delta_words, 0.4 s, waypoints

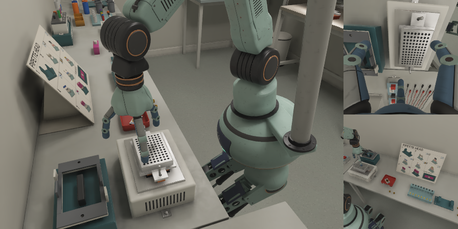R -92 419 485, -1 100 0, 99 1 -14, 138, tips 0 -77 147, 67 38 147, -67 39 147. Base. Camera 587, 0 59 81, 100 0 0

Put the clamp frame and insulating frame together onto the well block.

R left 77 down 7 near 33 cw 35 open 1t500500500i500500500m500500500 B500500500
